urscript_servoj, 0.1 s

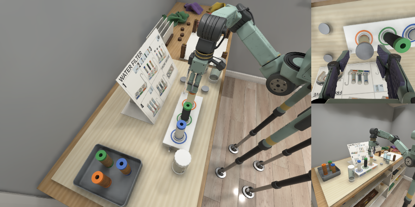R joints 17 115 -67 105 -60 103 -93, 529 287 202, 1 1 -100, -19 98 0, 60. Torso joints 614. Base. Camera 361 744 685, 39 -44 -81, -77 -64 -2
servoj([0.2911, 2.0003, -1.1631, 1.8410, -1.0440, 1.8032, -1.6297])
rq_move(128)
set_torso([0.614])
set_base([0.000, 0.000, 0.0000])

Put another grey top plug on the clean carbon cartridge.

servoj([0.3756, 1.9935, -1.0927, 1.8713, -1.0139, 1.8475, -1.6702])
set_base([0.000, 0.000, -0.0001])
